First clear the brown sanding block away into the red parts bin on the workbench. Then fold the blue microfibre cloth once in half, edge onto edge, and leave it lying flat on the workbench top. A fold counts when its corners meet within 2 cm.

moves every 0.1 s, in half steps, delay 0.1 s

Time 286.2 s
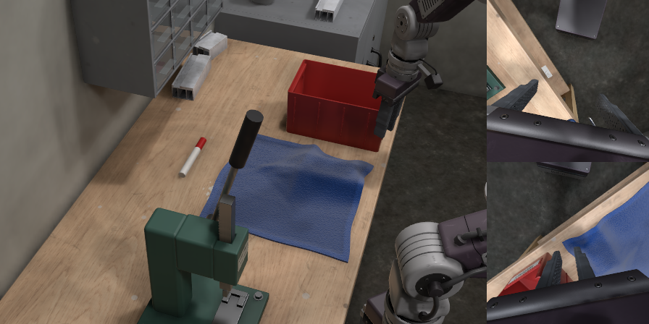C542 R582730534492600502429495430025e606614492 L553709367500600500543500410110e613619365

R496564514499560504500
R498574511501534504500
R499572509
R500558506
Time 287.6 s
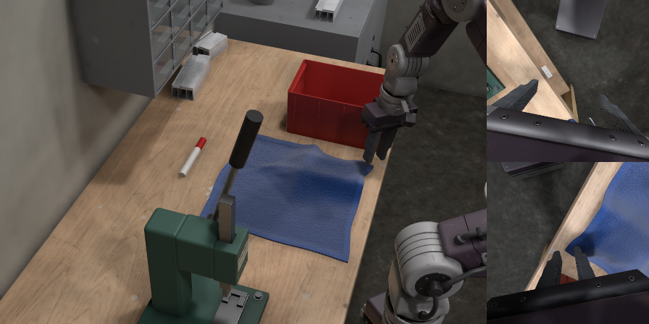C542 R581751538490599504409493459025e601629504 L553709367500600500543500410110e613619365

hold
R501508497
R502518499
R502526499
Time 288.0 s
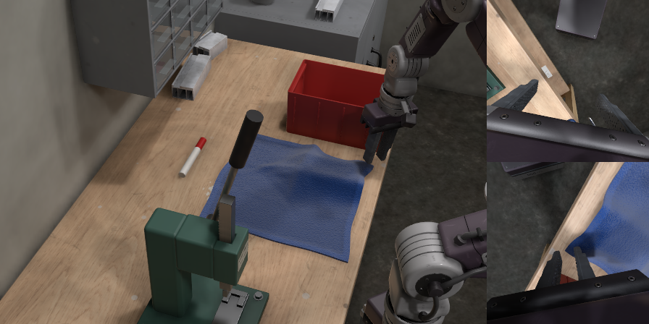C542 R581752538490599504409493459025e601629504 L553709367500600500543500410110e613619365

R504530499
R502524499
R502514499
R501504497
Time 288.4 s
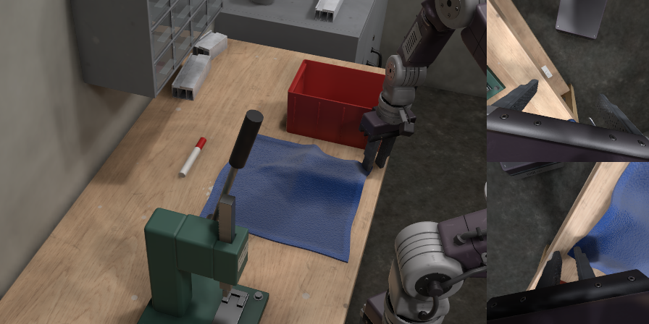C542 R581757538490599504409493459025e600634506 L553709367500600500543500410110e613619365

hold
hold
R499502496499502498475
hold
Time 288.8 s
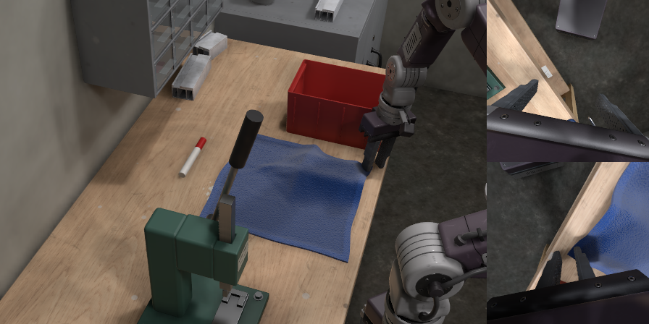C542 R581757538490599504409493459025e600634506 L554709367500600500543500410110e613619365

R496502495500500500500
R496502495
R496502495
R494502496
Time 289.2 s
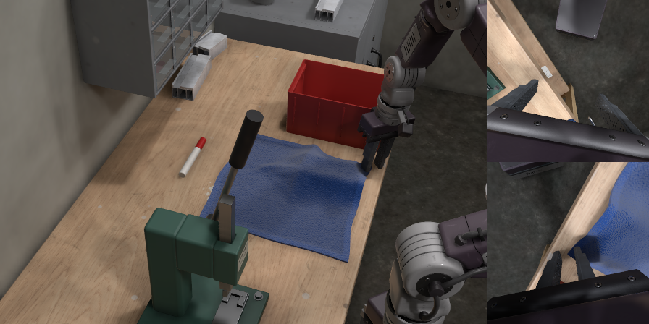C542 R581757538490599504409493460025e600634506 L554709367500600500543500410110e613619365

R494494494
R494486494
R494478494
R492474494
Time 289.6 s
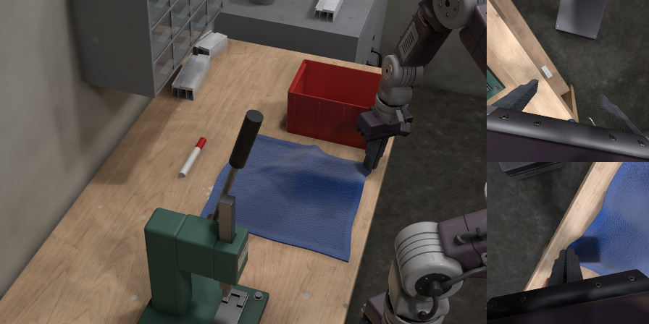C542 R579756537491599504409493460002e599633505 L553709368500600500543500410110e613619365

R496480495
hold
hold
hold
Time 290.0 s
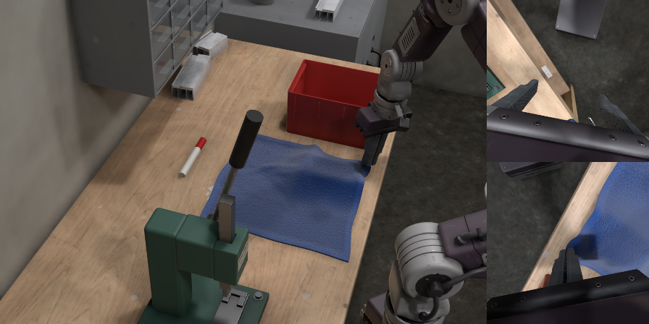C542 R578753537491599504409493460002e599630504 L553709367500600500543500410110e613619365

R498480488500490500500
R493460473499480498500
R487442454499468496500
R482436441497458497500
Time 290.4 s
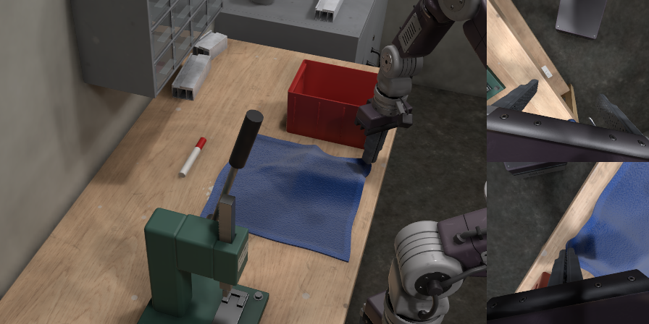C542 R577748533491600503413494451002e599627501 L553709368500600500543500410110e613619365

R480442435496450495500
R480452435496448495500
R479460433496446495500
R480464429496446495500
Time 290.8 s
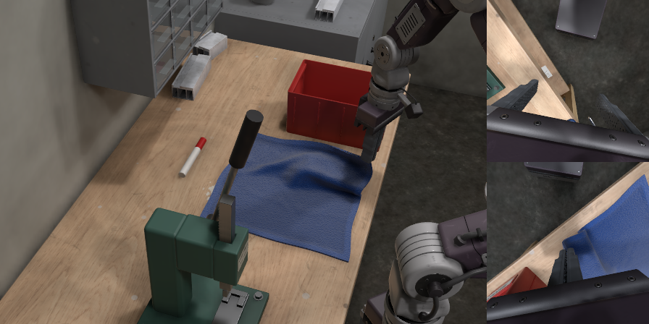C542 R573737520494600499435496424001e598617491 L553709367500600500543500410110e613619365

R479470427496446495500
R479474425499448496500
R476480417499448496500
R472486410496448495500
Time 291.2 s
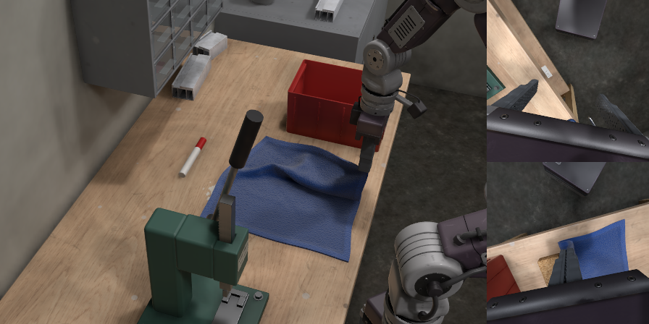C542 R568731505499600497468497405001e595611481 L553709367500600500543500410110e613619365

R471496407496448495500
R474502410496448495500
R479502425497458497500
R483502444497470499500
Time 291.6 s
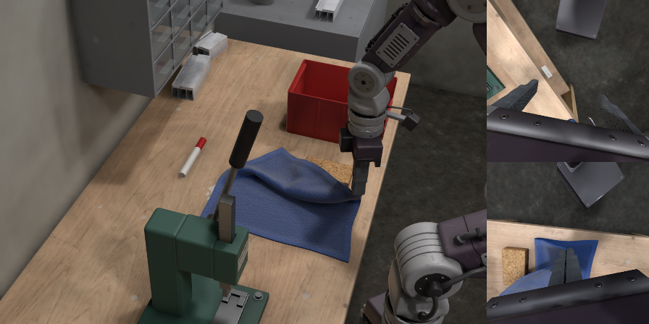C542 R562730487504600496505496400001e590609471 L553709367500600500543500410110e613619365

R492500469498484501500
R498500488498494501500
R502498499
R503498501498500501500
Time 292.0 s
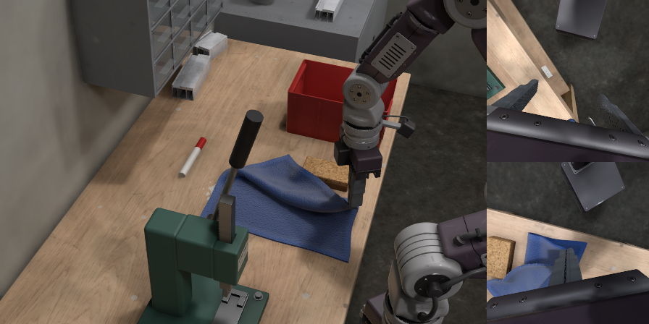C542 R560730481505600496515495401001e588609467 L553709367500600500543500410110e613619365

hold
hold
hold
hold
R504498499
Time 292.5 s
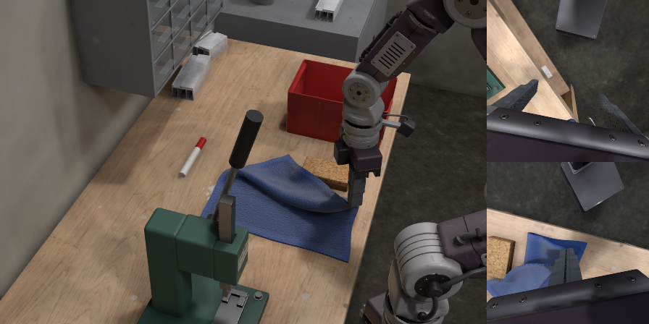C542 R560730481505600496515495401001e588609467 L553709367500600500543500410110e613619365

hold
R504498499
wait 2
R497506484500492500500
R490518470499484498500
R487538460499474498500
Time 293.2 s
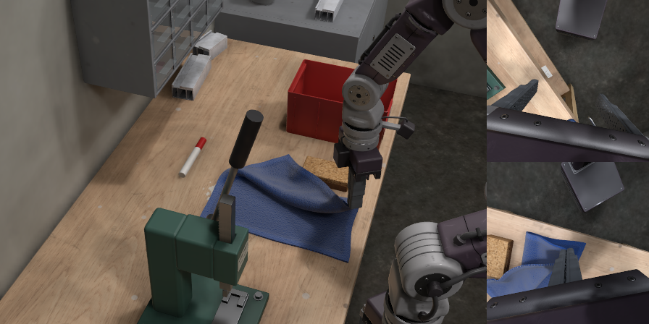C542 R559732479506600496519495402001e588610467 L553709367500600500543500410110e613619365

R486556458499466498500
R490568465499466496500
R493568473499470498500
R496562482500480500500
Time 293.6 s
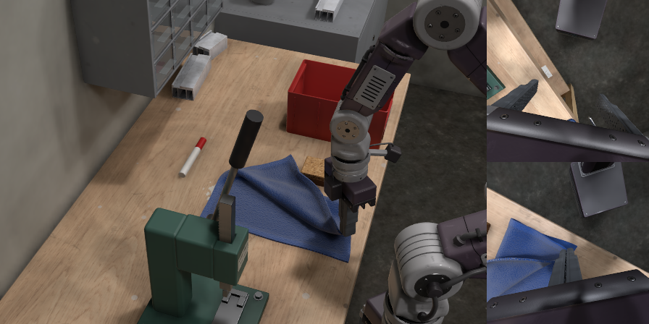C542 R556744472510599497540493408001e577617465 L553709367500600500543500410110e613619365

R499552490
R501538496
R501522497
R504510499
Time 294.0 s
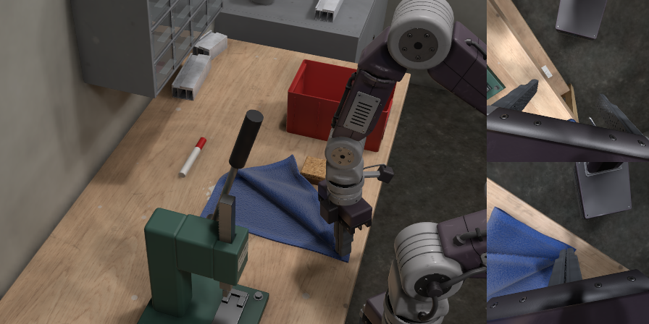C542 R556754470510599498545493411001e570626465 L553709367500600500543500410110e613619365

R504502499500500500519
hold
hold
hold
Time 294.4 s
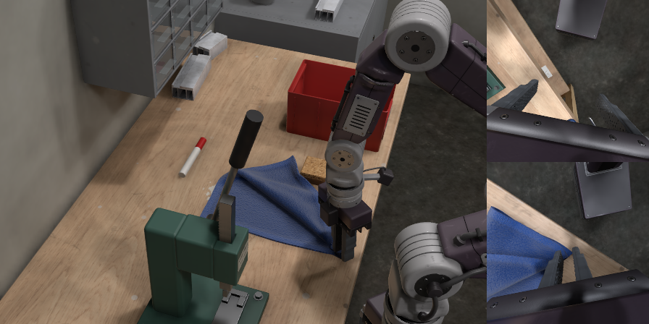C542 R556755470510599497545493411020e569627465 L553709367500600500543500410110e613619365

hold
R502498499
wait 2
R503474501
R503450508500500500508
R503436528501508502500
R502434554502520506521
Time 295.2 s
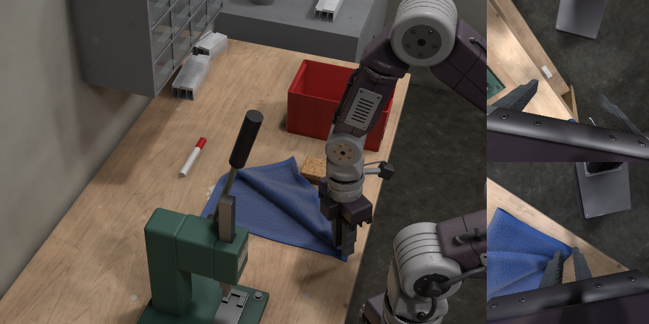C542 R556750471510599497545493411020e572623465 L553709367500600500543500410110e613619365

R503446583504532507500
R502464601505542509513
R502478611506548511500
R502486613506548511512
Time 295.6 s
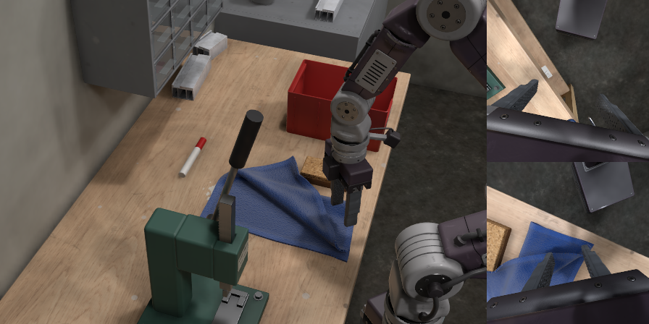C542 R556739486504600498526497404054e581616472 L553709367500600500543500410110e613619365

R502498611506546511500
R502506607504544511512
R502512607504542513500
R501516603504540513506
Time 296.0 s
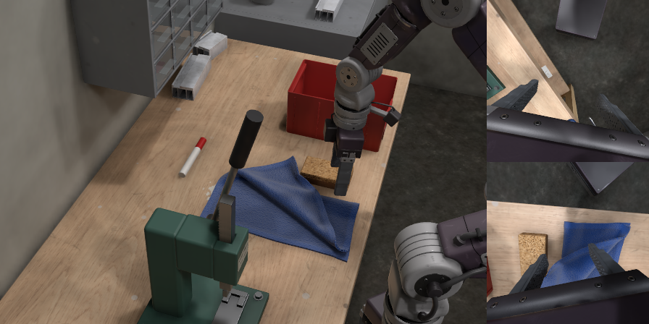C542 R556739509496600500493500400078e586619483 L553709367500600500543500410110e613619365

R502514586503534509500
R502510563503526508500
R503506533
hold
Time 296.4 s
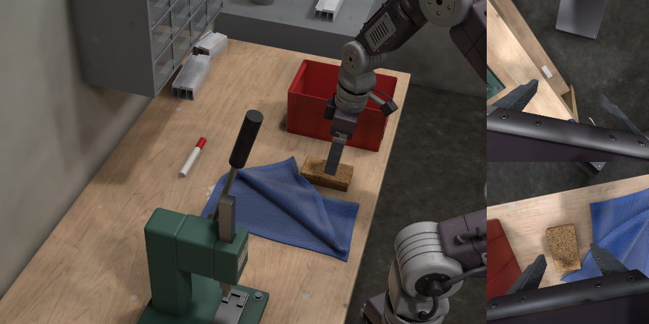C542 R556741527489599503470499405084e589625493 L553709368500600500543500410110e613619365

hold
hold
hold
R496512499501502502500
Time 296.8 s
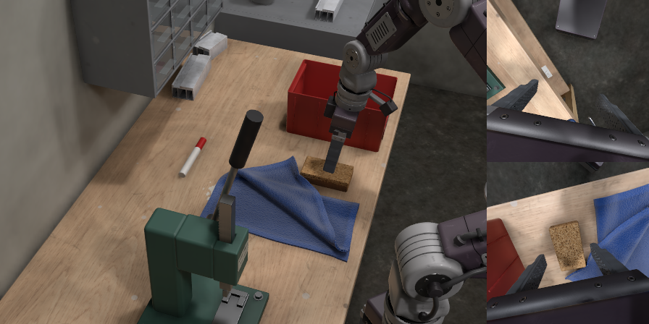C542 R556742528488599504468500405084e589625493 L553709367500600500543500410110e613619365

R492526501502502506500
R490542501502502506500
R494552500501502504500
R496546499
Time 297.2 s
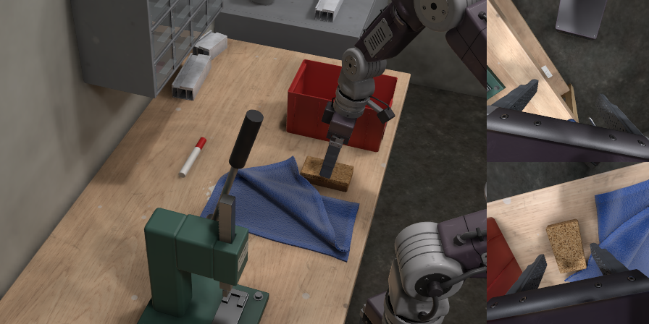C542 R554747529486599505467500406084e588629495 L553709367500600500543500410110e613619365

R500532500
R502514499
hold
R504498499501500502500
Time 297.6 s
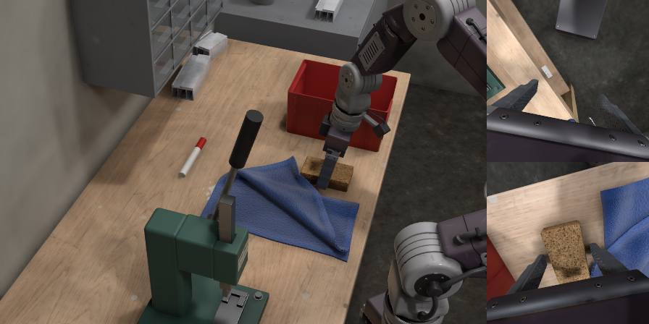C542 R553755529486599505467500406084e585634498 L553709367500600500543500410110e613619365

R504498499501500502460
R502498499500500500460
R502498499500500500460
R501498497500500500460
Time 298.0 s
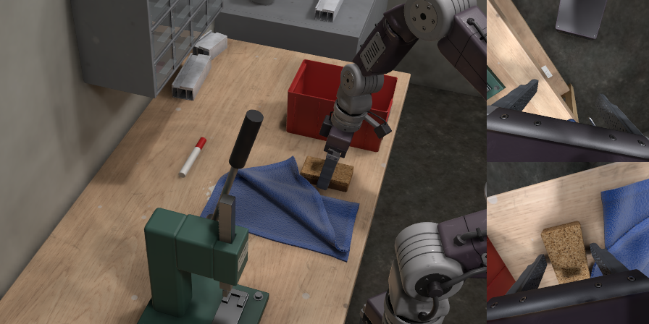C542 R553755529485599505467500406082e586634498 L553709367500600500543500410110e613619365

R501498497500500500490
R502498499500500500490
R502498499500500500490
hold
hold
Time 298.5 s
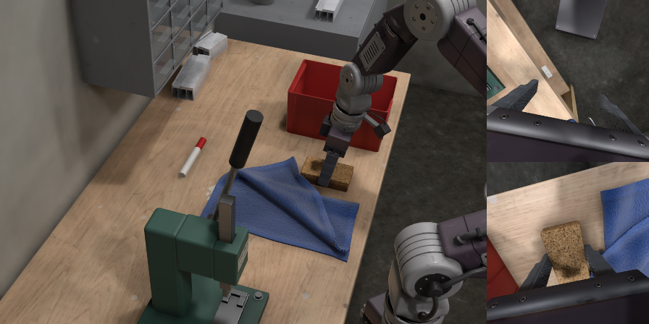C542 R553755529485599505467500406061e586634498 L553709367500600500543500410110e613619365

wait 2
R506480504
R508460510503500501500
R510436516
R513420519500498500500
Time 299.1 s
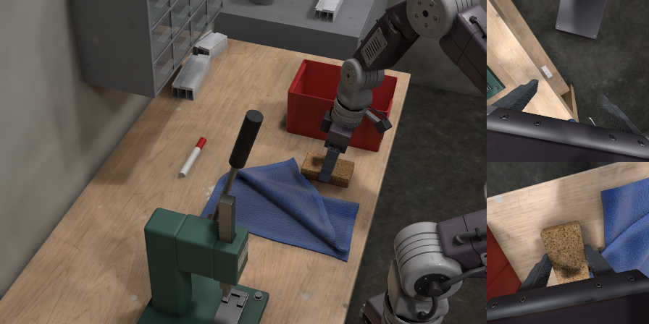C542 R554751530485599506467500406061e587631497 L553709367500600500543500410110e613619365

R514412523
R513410525500500500500
R512410523
R512414523
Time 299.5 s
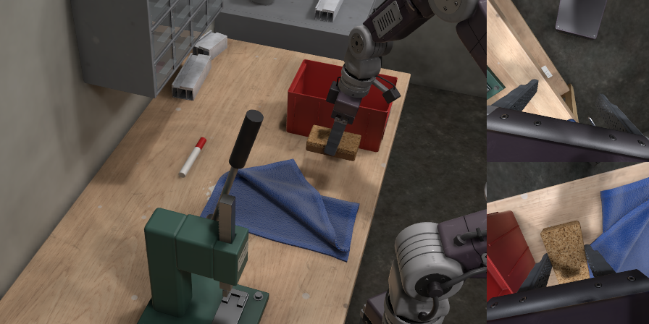C542 R556734535484599506467500405061e593622493 L553709367500600500544500410110e613619365

R510430518
R508448512
R506472506
hold
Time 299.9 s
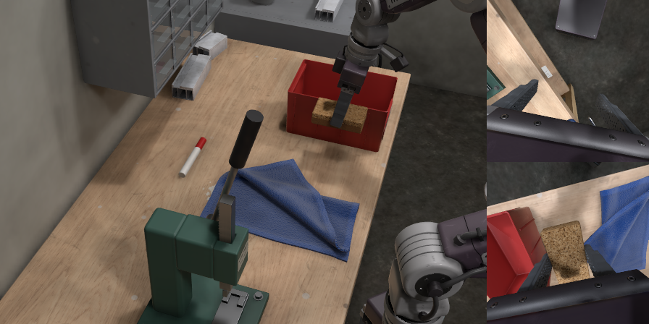C542 R558719539485599506467500406061e598616490 L553709367500600500543500410110e613619365

hold
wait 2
R501498497
hold
R499498498
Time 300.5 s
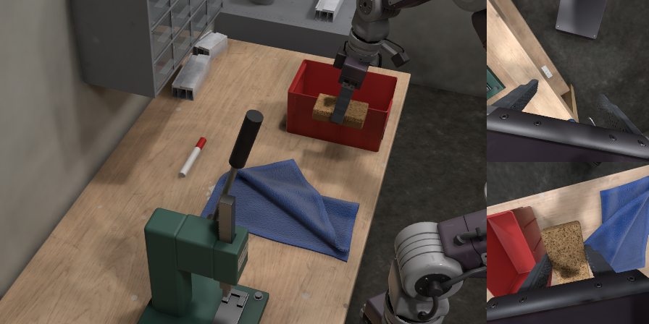C542 R558718539485599506467500406061e598616490 L553709367500600500543500410110e613619365

hold
R501498497
hold
hold
R513492519
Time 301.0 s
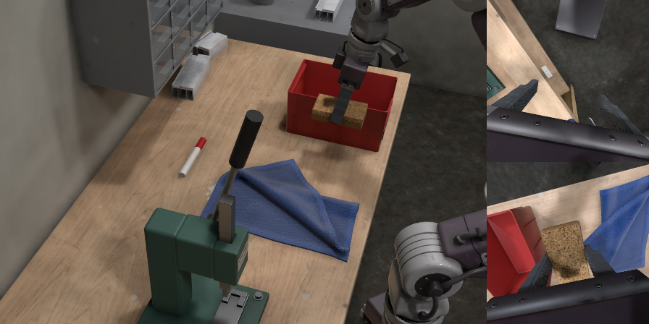C542 R558718539485599506467500406061e598616490 L553709367500600500543500410110e613619365

R525486542
R538482568
R548482587500500500500
R552486598
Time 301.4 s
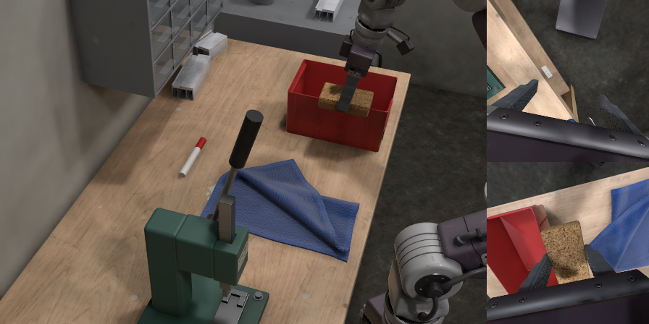C542 R563716549485599505467500405061e600619494 L553709367500600500543500410110e613619365

R552496598
R550516593
R545538584502500499500
R529570556
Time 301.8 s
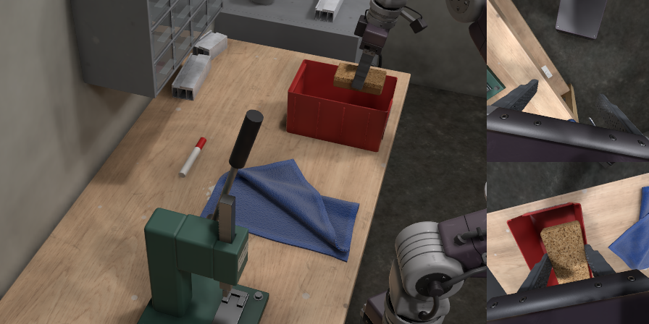C542 R573717569485599504467499405061e604631506 L554709367500600500543500410110e613619365

R515596526
R504608507
R500610500
R499600496
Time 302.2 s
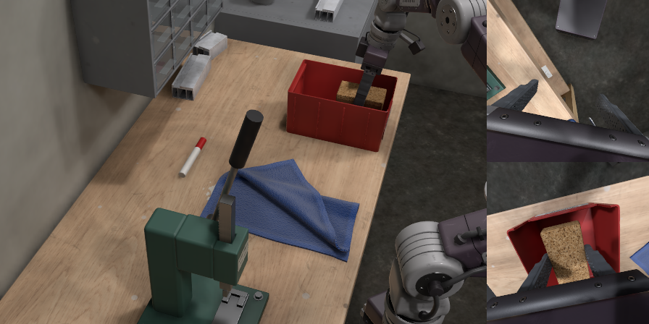C542 R577737575485599505468499405061e605646514 L554709367500600500543500410110e613619365

R499584496
R499556498
R501532497
R501510497
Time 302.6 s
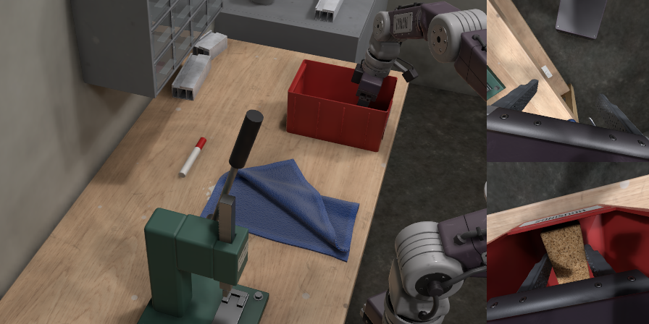C542 R576753575485599505468500405061e604657516 L553709368500600500543500410110e613619365

R501500496500500500513
hold
R501498497
hold
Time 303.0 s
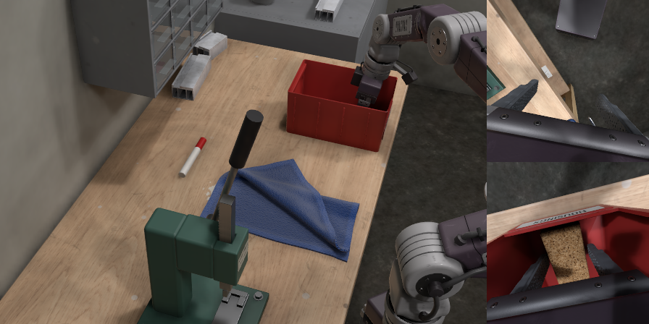C542 R576754575485599505468500405074e604659516 L553709367500600500543500410110e613619365

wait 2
R501474497
R501446497500500500490
R501414497
R501394496500500500479
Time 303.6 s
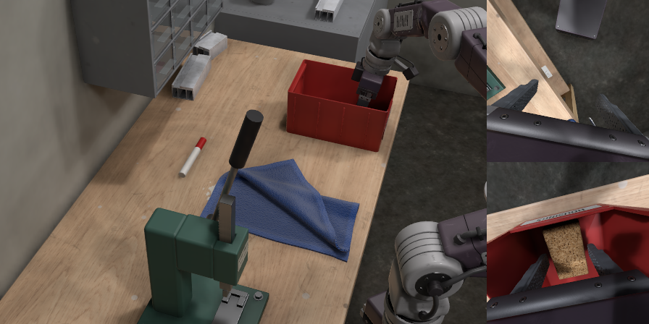C542 R576749575485599505468500405070e604655516 L553709368500600500543500410110e613619365

R497384492
R487388487498500501490
R463412470497504499500
R437442450494506496495
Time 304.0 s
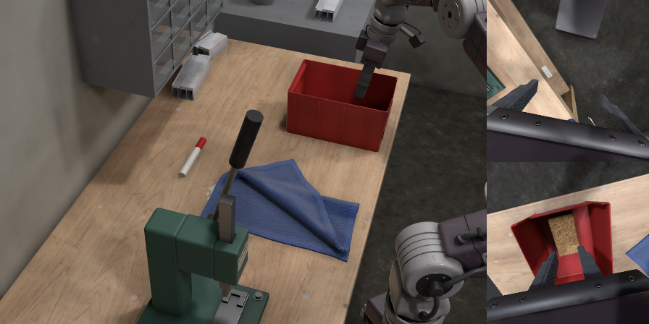C542 R575727574485599505467500405039e604642512 L554709367500600500543500410110e613619365

R416476433492508494500
R409498430492508496494
R408508428492508496500
R411514431492508496497
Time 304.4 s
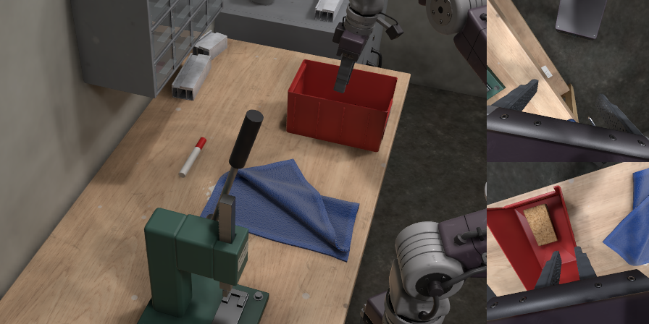C542 R559720563488599502462497407028e596636506 L553709367500600500543500410110e613619365

R419532436494508496500
R431550445495506497500
R450568458496504499500
R467580471496504501500
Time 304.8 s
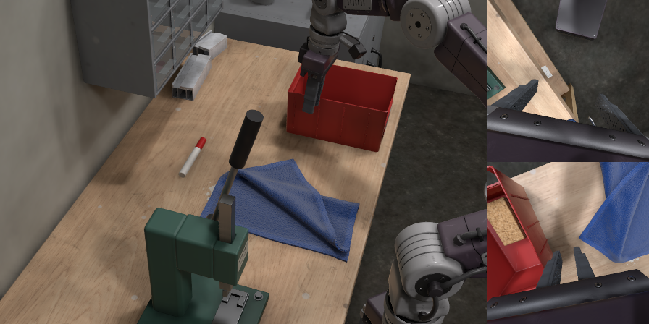C542 R544725551492600499458495410025e585641501 L553709367500600500543500410110e613619365

R476586479498504501500
R479584482
R484568484500502500500
R490548489
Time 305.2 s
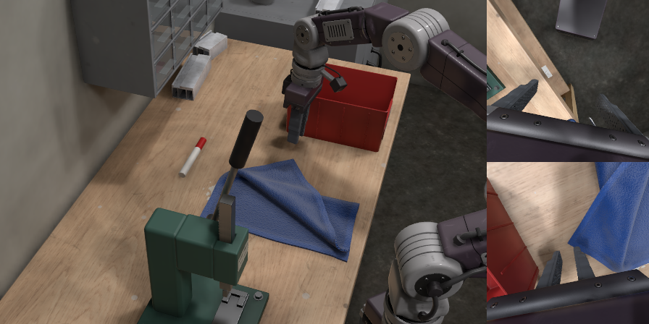C542 R535744545493600497455494411025e579652501 L553709367500600500543500410110e613619365

R496524495
R501508497
hold
hold
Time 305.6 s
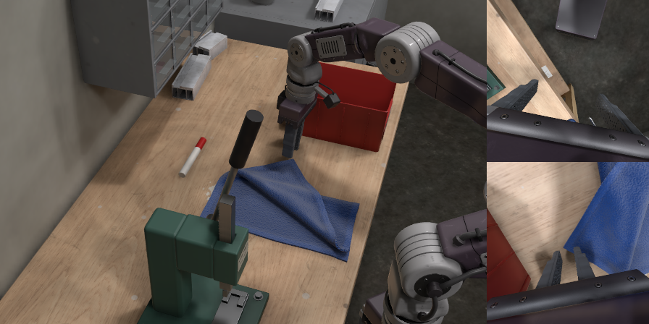C542 R534751543493600497454494411025e578657501 L553709367500600500543500410110e613619365

hold
hold
hold
R504496499
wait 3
R506506498
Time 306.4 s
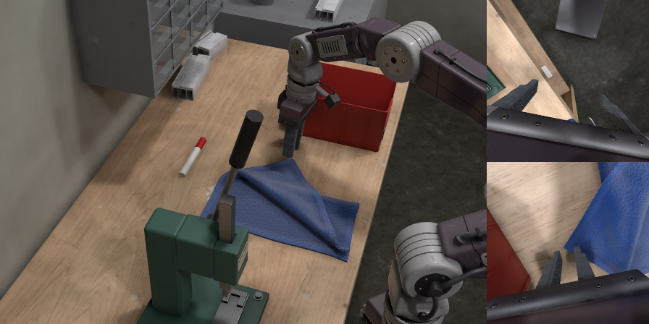C542 R534751543492600497454494411025e578657501 L553709367500600500543500410110e613619365

R510516499
R510526499
R508528499
R506520500
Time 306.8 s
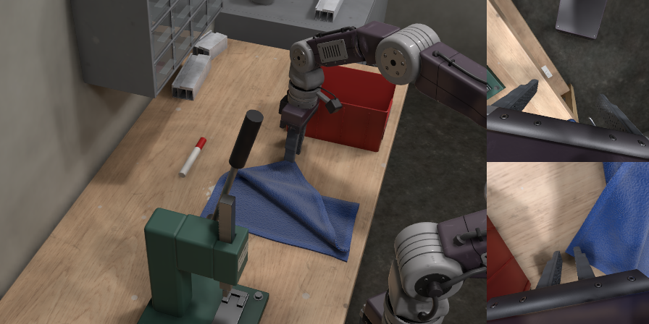C542 R535754543493600497454494411025e578659502 L553709367500600500543500410110e613619365

R504512499
R502504499500500500500
R501500497500500500476
hold
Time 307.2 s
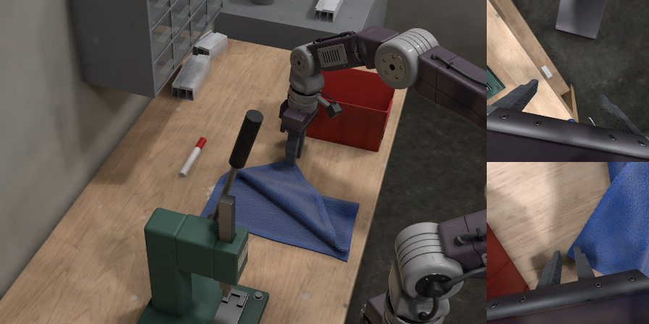C542 R535757543492600497454493411025e578661502 L553709367500600500543500410110e613619365

R501500496
R501500496
R500500494
R499500492
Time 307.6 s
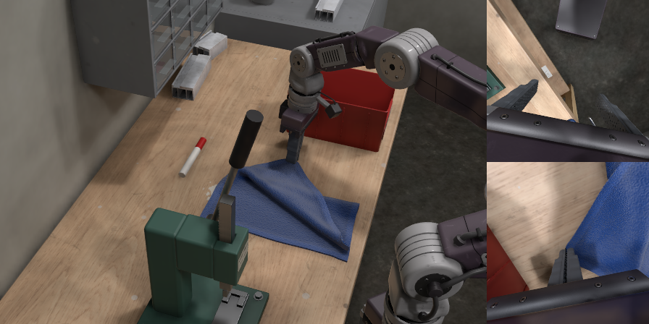C542 R535757543492600497454494411002e578661502 L553709367500600500543500410110e613619365

R499500492
R499492492
R499482490
R498474488
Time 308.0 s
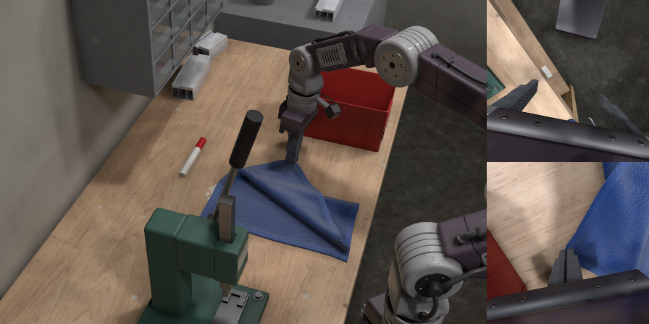C542 R534757542492600497454494411002e578660502 L553709367500600500543500410110e613619365

R498472488
R499480492
hold
hold
